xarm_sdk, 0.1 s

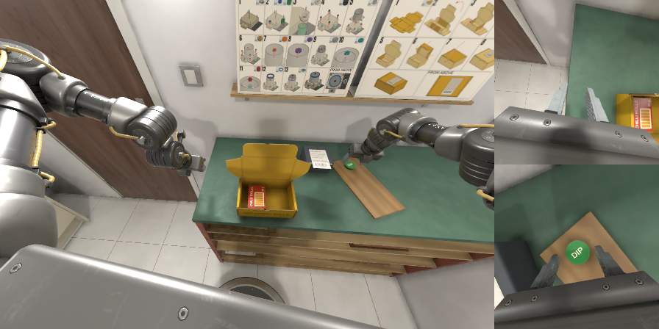R 737 -374 51, 30 0 -95, 0 -100 0, 68. L 506 279 138, 51 0 -86, 0 -100 1, 35. Base. Camera 143 15 627, 64 12 -76, 19 -98 0
right.set_servo_cartesian([737.3, -373.7, 50.9, 179.8, -17.3, 0.0])
right.set_gripper_position(523)
left.set_servo_cartesian([505.8, 279.2, 138.2, 179.6, -30.8, 0.3])
left.set_gripper_position(267)
base.move(0.0, 0.0, 0.0)

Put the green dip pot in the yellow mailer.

right.set_servo_cartesian([736.7, -373.5, 29.0, 179.9, -17.4, 0.0])
left.set_servo_cartesian([506.0, 279.1, 138.3, 179.6, -30.8, 0.3])
